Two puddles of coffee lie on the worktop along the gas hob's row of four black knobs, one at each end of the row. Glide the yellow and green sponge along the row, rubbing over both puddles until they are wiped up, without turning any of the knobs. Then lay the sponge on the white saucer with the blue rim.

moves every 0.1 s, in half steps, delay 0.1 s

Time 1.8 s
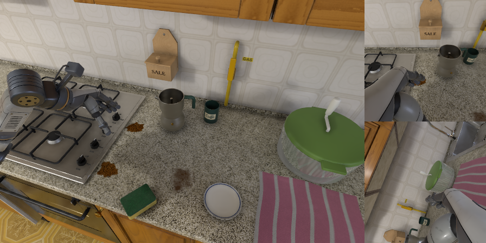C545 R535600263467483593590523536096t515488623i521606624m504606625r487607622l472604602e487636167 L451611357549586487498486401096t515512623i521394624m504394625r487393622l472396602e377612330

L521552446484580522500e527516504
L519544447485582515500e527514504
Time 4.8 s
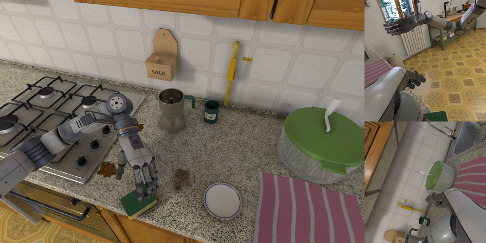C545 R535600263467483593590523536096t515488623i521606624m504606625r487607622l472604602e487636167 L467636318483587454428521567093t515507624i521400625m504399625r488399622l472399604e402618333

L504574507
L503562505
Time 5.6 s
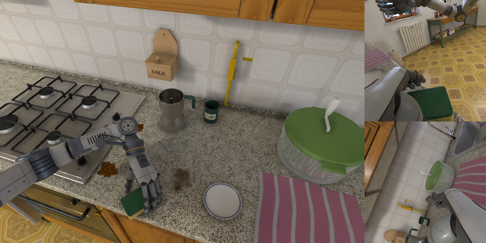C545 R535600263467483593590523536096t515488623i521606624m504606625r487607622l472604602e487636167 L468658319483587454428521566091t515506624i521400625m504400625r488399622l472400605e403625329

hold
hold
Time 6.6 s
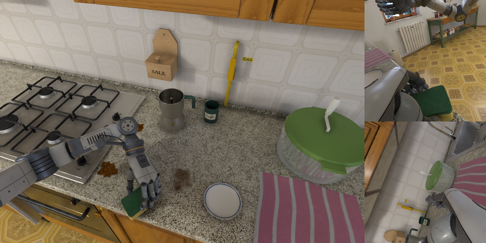C545 R535600263467483593590523536096t515488623i521606624m504606625r487607622l472604602e487636167 L468658319483587454428521566055t516489625i521420626m504419625r487418622l473415609e403625329

L501492502500498500500m500503500
L499472503500496500500t499491499i500504500m500503500r500504500l500503500
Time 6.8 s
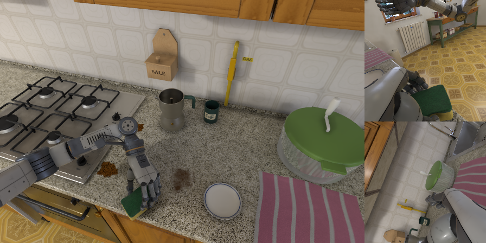C545 R535600263467483593590523536096t515488623i521606624m504606625r487607622l472604602e487636167 L468658319483587454428521567054t517486624i521419625m504417625r487419622l473418609e403625329

L493462508500488500500t499491500i500504500m500503500r500505500l500503500
L486468516500474500500t499492499m500503500l500503500
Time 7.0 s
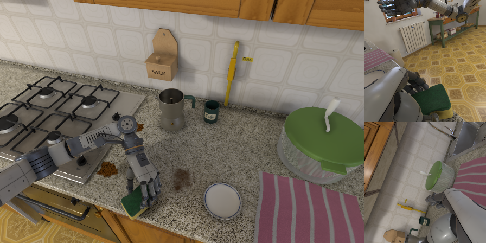C545 R535600263467483593590523536096t515488623i521606624m504606625r487607622l472604602e487636167 L468655320484587454427521565050t517484624i521421626m504418625r487420622l473420609e402624330

L484480522500466500500t499492499i500504500m500503500r500505500l500503500
L483490523500464500500t498492499i500504500m500504500r501505500l500503500
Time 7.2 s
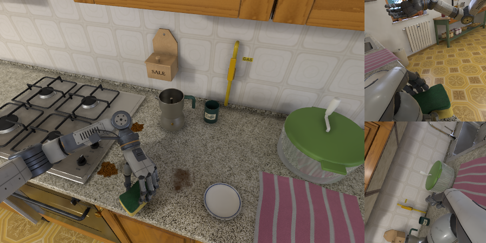C545 R535600263467483593590523536096t515488623i521606624m504606625r487607622l472604602e487636167 L467652321486587453424521561047t517483624i521422625m504419625r487421622l472421609e398622330

L483498523500464500500t498492499l500503500
L483500523498464501500t498493499r501505499l500503500e437474497
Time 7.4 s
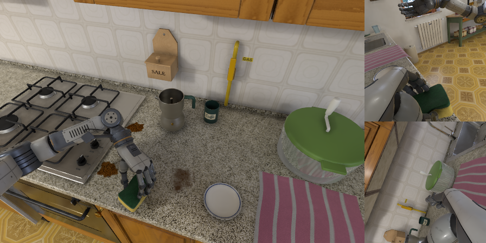C545 R535600263467483593590523536096t515488623i521606624m504606625r487607622l472604602e487636167 L465650324494587452414521547044t517481624i521424626m504421625r487423622l472423609e391620330

L483502523498464501500t498495499m500503499r500505499l500503500
L483502523500464500500t498496500m500503500r500505499l500503500
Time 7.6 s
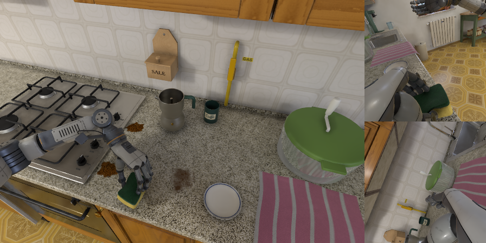C545 R535600263467483593590523536096t515488623i521606624m504606625r487607622l472604602e487636167 L464650326500587451410521538042t517480624i521426626m504422625r487424622l472424609e384618330

L484502522500464500500t498497500
L483502520500466500500t498497500
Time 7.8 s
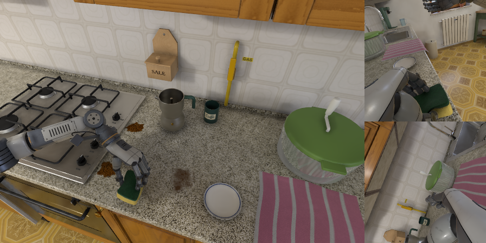C545 R535600263467483593590523536096t515488623i521606624m504606625r487607622l472604602e487637167 L462651329508587451405521522041t517481624i521426626m504423625r487425622l472426609e378615329

L483502520500466500500r500504500l501502500
L484502522500464500500
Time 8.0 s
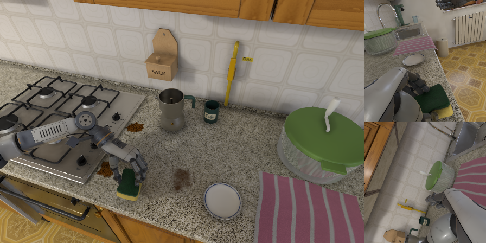C545 R535600263467483593590523536096t515488623i521606624m504606625r487607622l472604602e487636167 L460651332514587453403521509043t517482625i521426626m504423626r487426622l472426609e372614327

L483502523500464500500t498496500
L483502523500464500500l500501500e463508468
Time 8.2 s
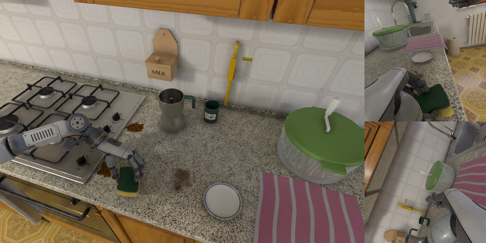C545 R535600263467483593590523536096t515488623i521606624m504606625r487607622l472604602e487637167 L459651334521587455402521495043t517482625i521426626m504423626r487427622l472427609e368615324

L484502522500464500500e465504469
L483502520500464500500t498495499r501504500l500501500
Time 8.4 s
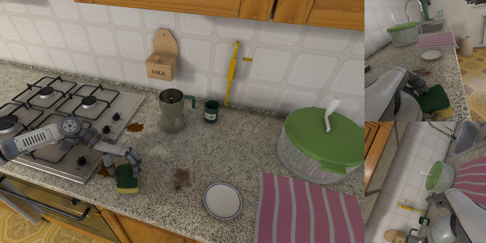C545 R535600263467483593590523536096t515488623i521606624m504606625r487607622l472604602e487636167 L457651337527587459404521481044t517483625i521426626m504424626r487427622l473427609e364616320

L483502520500464500500
L484502522501464502500
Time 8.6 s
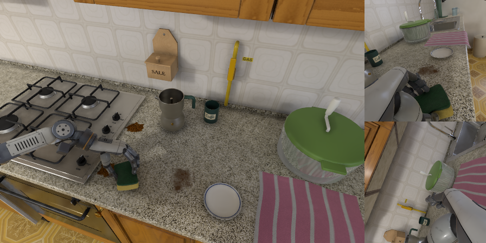C545 R535600263467483593590523536096t515488623i521606624m504606625r487607622l472604602e487636167 L455651340532587463407521468044t517484625i521426626m504424626r487427622l472427609e360617317

L484502522501464502500
L484502522500464500500
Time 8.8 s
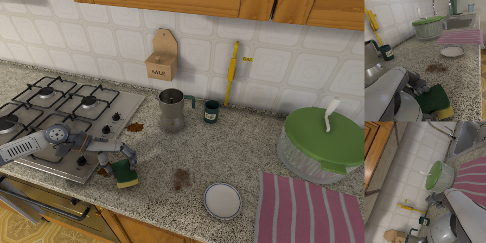C545 R535600263467483593590523536096t515488623i521606624m504606625r487607622l472604602e487636167 L453651342537587468413521456044t517484625i521426626m504424626r487428622l472428609e358617313

L484502522500464500500r500503499
L484500522500464500500e489518470
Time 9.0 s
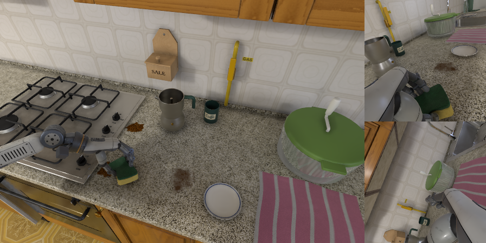C545 R535600263467483593590523536096t515488623i521606624m504606625r487607622l472604602e487636167 L452652345541587473420520444044t517484625i521426626m504424626r487428623l472428609e355618310

L483502520500464500500e494530467
L486500521500464500500
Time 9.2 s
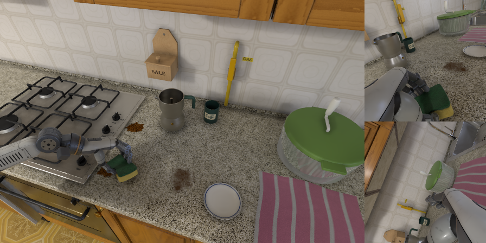C545 R535600263467483593590523536096t515488623i521606624m504606625r487607622l472604602e487636167 L450652348544587479428520433044t517484625i521426626m504424626r487428622l472428609e354619307

L486502521500464500500
L484500522500464500500
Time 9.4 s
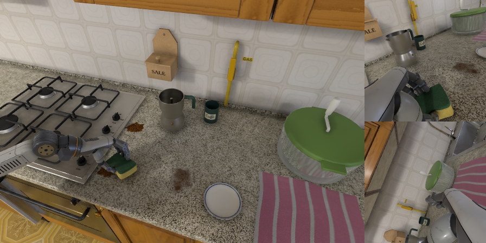C545 R535600263467483593590523536096t515488623i521606624m504606625r487607622l472604602e487637167 L448652350547587485438520424044t517484625i521426626m504424626r487428622l472428609e353622304

L484502522500464500500
L484502522502462499500
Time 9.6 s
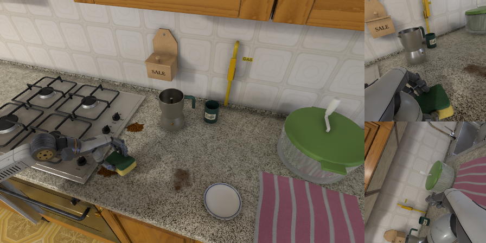C545 R535600263467483593590523536096t515488623i521606624m504606625r487607622l472604602e487637167 L446652353548587492449520416044t517484625i521426626m504424626r487428622l472428609e354626301

L486500521502464499500
L486500521500466500500
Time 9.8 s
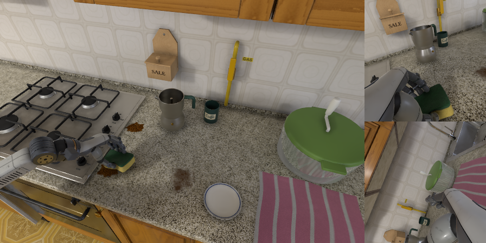C545 R535600263467483593590523536096t515488623i521606624m504606625r487607622l472604602e487637167 L445652355549587499462521410044t517484625i521426626m504424626r487428622l472428609e355630298

L489500517500472500500
L492500511501482502500
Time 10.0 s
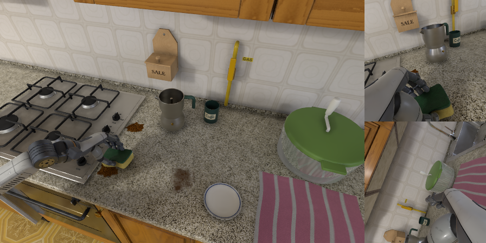C545 R535600263467483593590523536096t515488623i521606624m504606625r487607622l472604602e487637167 L444652357549587504471521407044t517484625i521426626m504424626r487428622l472428609e358634296

L497500506501490502500
L499502503500496500500
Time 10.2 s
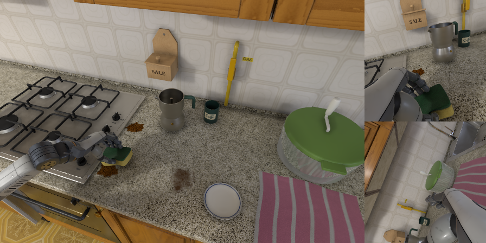C545 R535600263467483593590523536096t515488623i521606624m504606625r487607622l472604602e487637167 L442652359548587509481521404044t517484625i521426626m504424626r487428622l472428609e360636295

hold
L500500500
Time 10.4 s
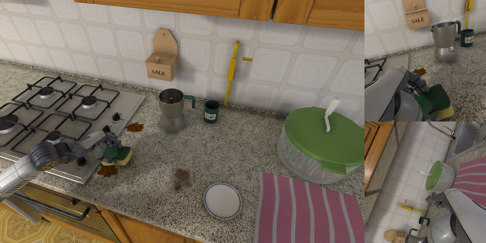C545 R535600263467483593590523536096t515488623i521606624m504606625r487607622l472604602e487637167 L442652359548587510483521404044t517484625i521426626m504424626r487428622l472428609e360636295

hold
L497504499500504500500
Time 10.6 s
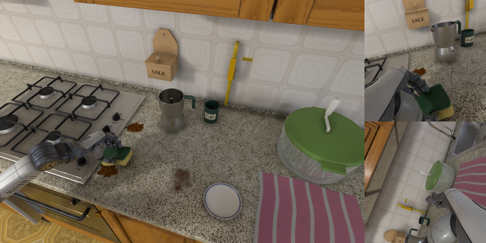C545 R535600263467483593590523536096t515488623i521606624m504606625r487607622l472604602e487637167 L442652359548587510483521404044t517484625i521426626m504424626r487428622l472428609e360636295

L493516499500514500500
L490526498500522500500
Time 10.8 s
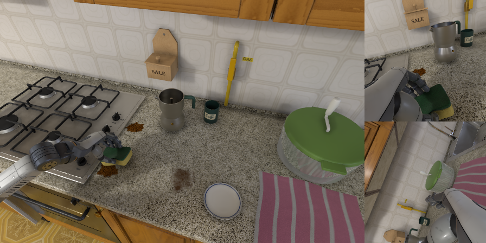C545 R535600263467483593590523536096t515488623i521606624m504606625r487607622l472604602e487637167 L442653359548587510482521404044t517484625i521426626m504424626r487428622l472428609e360636295

L487532498500524500500
L485526490500520500500
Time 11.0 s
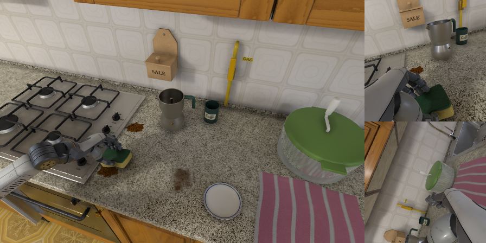C545 R535600263467483593590523536096t515488623i521606624m504606625r487607622l472604602e487637167 L441656359549587506474521406044t517484625i521426626m504424626r487428622l472428609e357634294

L481518472500514500500
L478514453498508501500r501501499
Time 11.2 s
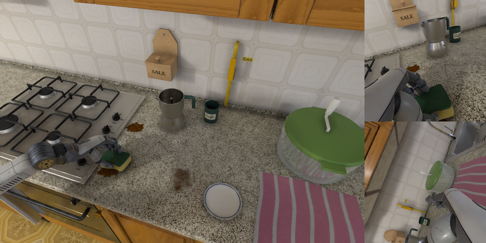C545 R535600263467483593590523536096t515488623i521606624m504606625r487607622l472604602e487637167 L440658359549587503468521408044t517483625i521426626m504424626r487428622l472428609e354630294

L479510443
L482508444r500501500
